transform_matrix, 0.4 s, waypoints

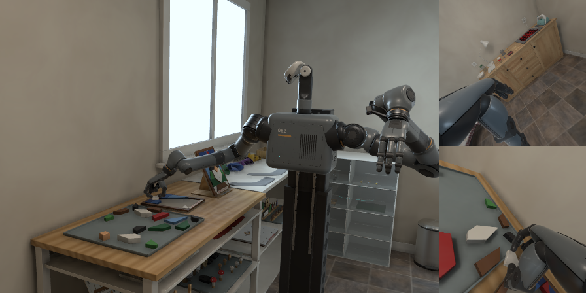R 237 -662 67, 0 0 -100, 45 -89 0, 12, tips 17 26 108, 26 65 109, 6 44 66, -13 42 58. L 480 371 397, 0 0 -100, -100 0 0, 96, tips 17 13 122, 29 -106 123, 6 -107 125, -18 -107 121. Base. Camera 1663 439 603, -87 -46 -15, -47 88 3
right matrix: 0.894 0.448 -0.001 0.237 0.448 -0.894 0.000 -0.662 0.000 0.000 -1.000 0.067; gripper: 0.012; thumb: 0.017 0.026 0.108; index: 0.026 0.065 0.109; middle: 0.006 0.044 0.066; ring: -0.013 0.042 0.058
left matrix: 0.000 -1.000 -0.001 0.480 -1.000 0.000 -0.001 0.371 0.001 0.001 -1.000 0.397; gripper: 0.096; thumb: 0.017 0.013 0.122; index: 0.029 -0.106 0.123; middle: 0.006 -0.107 0.125; ring: -0.018 -0.107 0.121
base: 0.000 0.000 0.000

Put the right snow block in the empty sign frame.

right matrix: 0.494 0.869 -0.001 0.175 0.869 -0.494 0.010 -0.640 0.009 -0.006 -1.000 0.070; gripper: 0.000; thumb: 0.018 0.029 0.107; index: 0.026 0.061 0.108; ring: -0.013 0.041 0.059
left matrix: 0.000 -1.000 0.000 0.480 -1.000 0.000 0.000 0.371 0.000 0.000 -1.000 0.397
base: 0.000 0.000 0.001
